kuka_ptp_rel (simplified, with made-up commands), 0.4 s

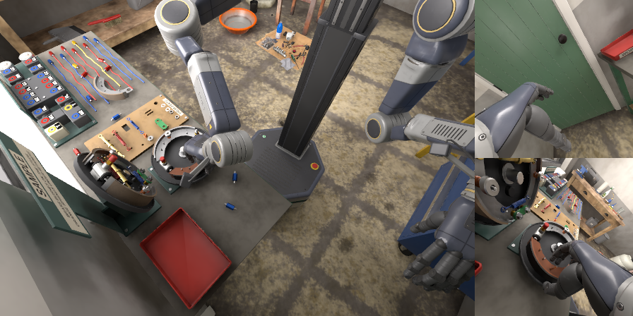R joints 4 75 -99 58 66 -108 153, 517 -115 55, 0 0 -100, -14 -99 0, 45, tips 15 17 124, 23 77 126, 6 77 125, -10 40 66, -22 39 59. L joints 58 17 -12 114 39 -86 -32, 443 405 163, 29 0 -96, -96 0 -29, 96, tips 15 12 123, 21 -106 124, 4 -106 125, -13 -107 122, -28 -104 102. Torso joints 603. Base. Camera 700 138 640, -40 -27 -88, -59 81 2

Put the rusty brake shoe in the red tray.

R: PTP_REL {A1 -0.09, A2 -0.02, A3 0.02, A4 -0.18, A5 -0.03, A6 0.05, A7 -0.08}
R: GRIP(40.2)
R: SET_thumb({thumb_x 0.0, thumb_y 3.5, thumb_z 0.0})
R: SET_index({index_x 0.0, index_y -5.4, index_z 0.0})
R: SET_middle({middle_x 0.0, middle_y -4.5, middle_z 0.0})
